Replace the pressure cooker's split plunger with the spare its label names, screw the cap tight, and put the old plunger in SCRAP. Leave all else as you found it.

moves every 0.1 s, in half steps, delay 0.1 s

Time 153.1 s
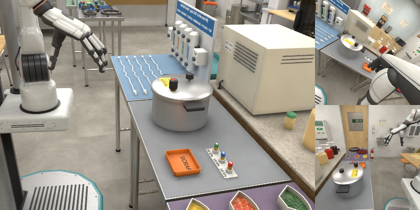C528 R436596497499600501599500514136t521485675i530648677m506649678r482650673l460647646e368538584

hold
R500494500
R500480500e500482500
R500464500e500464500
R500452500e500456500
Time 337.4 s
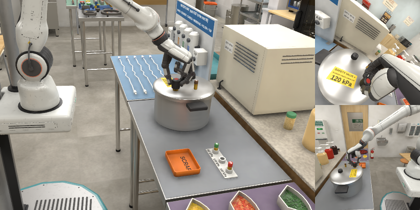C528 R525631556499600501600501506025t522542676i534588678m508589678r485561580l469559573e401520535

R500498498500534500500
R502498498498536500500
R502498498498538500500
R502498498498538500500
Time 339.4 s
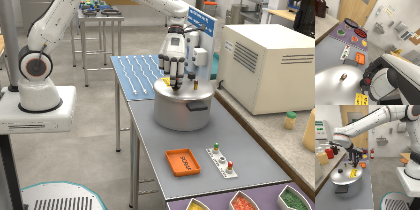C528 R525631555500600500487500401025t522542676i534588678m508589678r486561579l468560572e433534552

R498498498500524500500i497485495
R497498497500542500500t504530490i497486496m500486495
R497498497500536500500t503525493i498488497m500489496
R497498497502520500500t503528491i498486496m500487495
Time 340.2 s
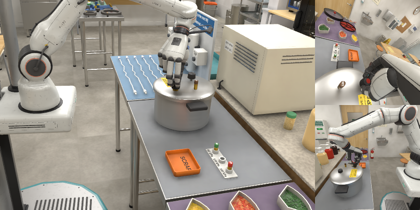C528 R525631555500600500461500408025t522542676i533588678m509590678r486561579l468560572e439538553

hold
hold
R497498497500524500500
R497498497500546500500
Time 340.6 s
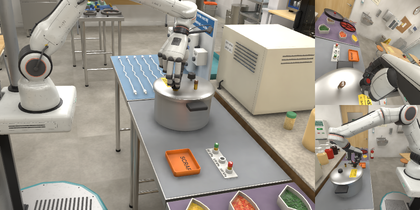C528 R525631555500600500459500409025t522542676i533588678m508589678r486561579l468560572e439538553

R497498497500538500500
R497498497500520500500
hold
hold
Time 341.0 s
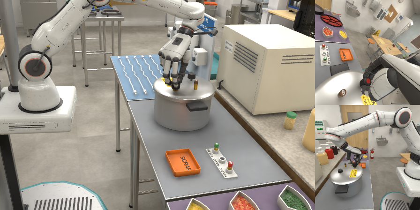C528 R525631555501600499439500421025t521542676i533588678m508590678r486561579l468560572e445543553

hold
R497498497502526500500
R497498497502546500500
R497498497500538502500
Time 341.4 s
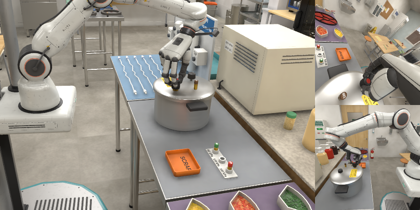C528 R525631555501600500430500429025t520542676i533588678m508590678r486561579l468560572e446544553

R496498499500522502500
Rt508533488
R496498499
hold
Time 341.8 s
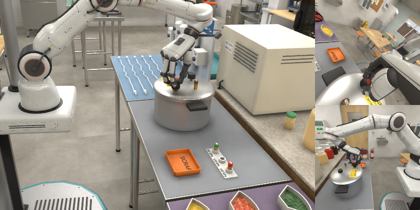C528 R525631555500600500421500439025t519542676i534587677m508590678r486561579l468560572e450548552

hold
R496498499502526500500t509533488m500484493
R496498499502548500500
R496498499500540500500
R496498499500522500500
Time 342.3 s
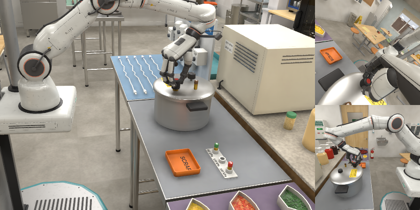C528 R525631555500600500412500453025t518542676i534587677m509590678r486561579l468560572e453550550

R496498499502510500500t511534488
hold
Rt513534488m498483493
hold
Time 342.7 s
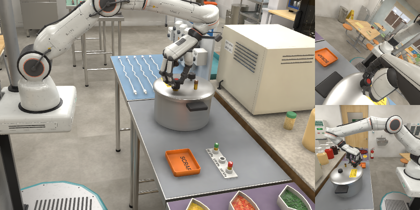C528 R525631555500600500408500461025t517542676i534586677m510591678r486561579l468560572e454551549

hold
R494498499500520500500t514534488
R494498499500534500500
R496498499502530500500
R494498501502520500500t518534488
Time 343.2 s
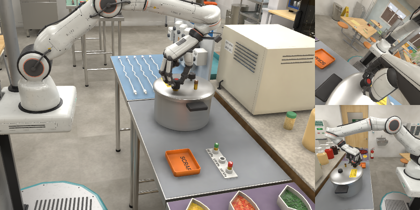C528 R525631554500600499404500474024t514542676i534585677m508591678r486561579l468560572e455552547

hold
Rt522535488m499482493
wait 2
Rt512518496i498494498m500491497
Rt499500500i500499500m500499500
Rt500499500i500501500m500501500
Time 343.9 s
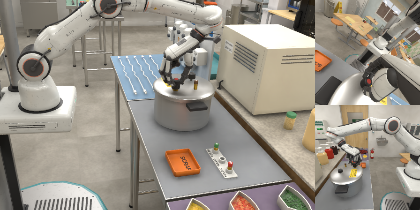C528 R525631554500600500403500478025t513542676i534585677m509591678r486561579l468560572e455552547

R497498503500506500500t501499500i500502500m500502500
Rt501499500i500503500m500502500
R498498500t501498500i500503500m500503500
Rt504493500i500510500m500507500r500498505l501498505
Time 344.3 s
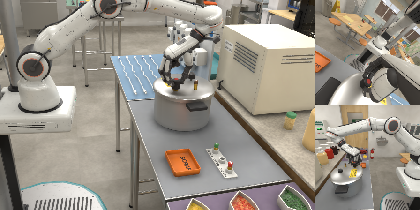C528 R525631555500600499402500480030t513539676i535588677m509593678r486561579l468560572e455552547

Rt506488500i500518500m500512499l500498504
Rt506491500i499514500m500509499r500497510l500498506
Ri499507501m500504500r500499506l502496505
Rt502499500i499500500r500500505l502497505
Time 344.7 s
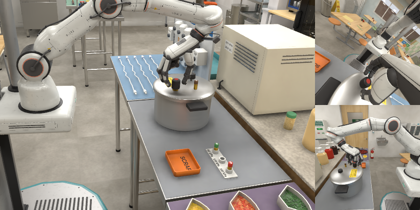C528 R525631555500600500402500480054t518529676i534604677m509604678r486559585l468558576e455552547

Ri500499500r500500503l501499506
Rt501500501r500500503
Rl500500502
Rr500499502l500500501
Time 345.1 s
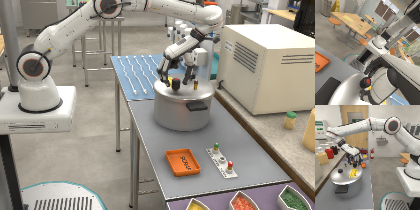C528 R525631555500600500402500480055t520528677i534604678m509604678r486558592l470555584e455552547

hold
R498490498500494500500
R498478498500482500500
R498464500500468500500l501500500
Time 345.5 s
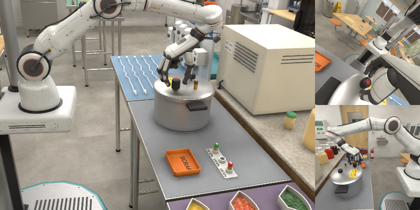C528 R525629555500600500403500474055t521528677i534604678m509604678r486557593l469555585e455552548

R500450500500454500500
R504448501500446500500
R513454505500444500500
R533470509498444500500
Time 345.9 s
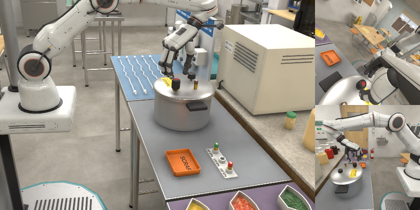C528 R526620555500600501417501444055t521528677i534604678m509604678r486557593l470555585e451548550

R556484513498442498500
R569498516498440498500
R571504518500444498500
R561512516499454496500
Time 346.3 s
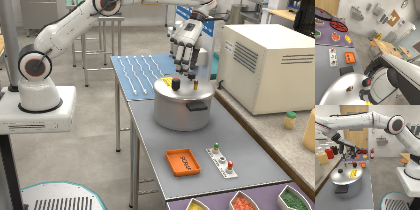C528 R541617559498600500454500411055t521528677i534604678m509604678r486557593l470555585e454554557

R539520510499470496500
R519518504501484496500
R506508501501494496500
hold
